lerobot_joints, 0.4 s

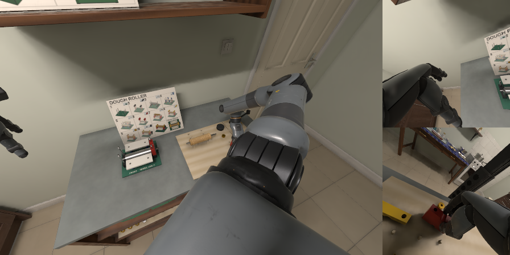R joints -12 94 -37 79 121 -79 -164, 167 -624 57, 0 0 -100, -69 72 0, 14, tips 17 31 123, 25 62 124, 6 62 125, -13 40 62. L joints 92 57 -67 92 -107 79 -124, 604 58 431, 0 0 -100, -100 0 0, 96, tips 17 13 122, 29 -106 123, 6 -107 125, -18 -107 121. Torso joints 757. Base. Head -53 47. Camera 98 -64 711, 41 -54 -73, -80 -61 0
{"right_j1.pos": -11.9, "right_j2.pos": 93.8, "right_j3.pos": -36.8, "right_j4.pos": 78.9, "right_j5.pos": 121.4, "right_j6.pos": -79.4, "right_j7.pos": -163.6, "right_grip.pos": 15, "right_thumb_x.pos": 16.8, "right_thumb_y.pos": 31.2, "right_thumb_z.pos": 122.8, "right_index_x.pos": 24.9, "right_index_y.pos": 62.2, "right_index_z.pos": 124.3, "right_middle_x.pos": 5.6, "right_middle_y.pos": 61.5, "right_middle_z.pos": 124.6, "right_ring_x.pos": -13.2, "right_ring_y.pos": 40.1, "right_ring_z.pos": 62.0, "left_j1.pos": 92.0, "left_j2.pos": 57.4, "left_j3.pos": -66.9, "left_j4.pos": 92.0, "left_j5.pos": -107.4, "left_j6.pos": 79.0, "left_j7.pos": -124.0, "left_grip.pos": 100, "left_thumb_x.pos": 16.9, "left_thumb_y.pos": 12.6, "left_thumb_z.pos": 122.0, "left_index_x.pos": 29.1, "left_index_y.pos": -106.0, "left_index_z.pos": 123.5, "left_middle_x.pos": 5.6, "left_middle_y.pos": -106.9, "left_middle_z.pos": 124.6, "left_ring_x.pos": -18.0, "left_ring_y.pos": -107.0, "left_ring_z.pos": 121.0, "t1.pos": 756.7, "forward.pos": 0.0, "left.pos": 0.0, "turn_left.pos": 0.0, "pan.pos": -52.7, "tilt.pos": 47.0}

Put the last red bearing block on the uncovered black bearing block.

{"right_j1.pos": -12.8, "right_j2.pos": 95.5, "right_j3.pos": -36.3, "right_j4.pos": 80.1, "right_j5.pos": 122.7, "right_j6.pos": -79.2, "right_j7.pos": -163.7, "right_grip.pos": 0, "right_thumb_x.pos": 19.1, "right_thumb_y.pos": 54.7, "right_thumb_z.pos": 113.5, "right_index_x.pos": 23.9, "right_index_y.pos": 49.4, "right_index_z.pos": 120.2, "right_middle_x.pos": 5.6, "right_middle_y.pos": 48.5, "right_middle_z.pos": 118.6, "right_ring_x.pos": -13.2, "right_ring_y.pos": 41.1, "right_ring_z.pos": 57.2, "left_j1.pos": 91.9, "left_j2.pos": 57.6, "left_j3.pos": -66.9, "left_j4.pos": 92.1, "left_j5.pos": -107.4, "left_j6.pos": 79.0, "left_j7.pos": -124.0, "left_grip.pos": 100, "left_thumb_x.pos": 16.8, "left_thumb_y.pos": 12.6, "left_thumb_z.pos": 122.0, "left_index_x.pos": 29.1, "left_index_y.pos": -106.0, "left_index_z.pos": 123.5, "left_middle_x.pos": 5.6, "left_middle_y.pos": -106.9, "left_middle_z.pos": 124.6, "left_ring_x.pos": -18.0, "left_ring_y.pos": -107.0, "left_ring_z.pos": 121.0, "t1.pos": 756.7, "forward.pos": 0.0, "left.pos": 0.0, "turn_left.pos": 0.0, "pan.pos": -52.7, "tilt.pos": 47.0}
